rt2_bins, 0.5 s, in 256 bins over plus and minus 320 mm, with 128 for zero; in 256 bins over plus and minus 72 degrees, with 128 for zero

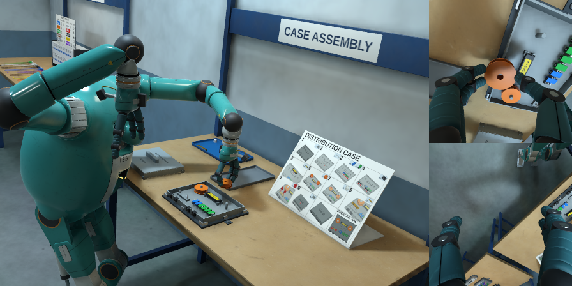R 298 -400 381, 1 0 -100, 0 100 0, 126, tips 0 -75 146, 12 74 147, -12 74 147. L 500 116 83, 0 0 -100, -45 -89 0, 45, tips 0 31 145, 12 -31 147, -12 -31 147. Base. Camera 678 -1378 780, -15 93 -34, 98 19 9

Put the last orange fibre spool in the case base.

0 128 128 128 128 128 128 0 128 128 128 128 128 128 128 128 128 137 93 122 128 128 128 193 128 128 128 128 128 128 128 128 128 128 128 128
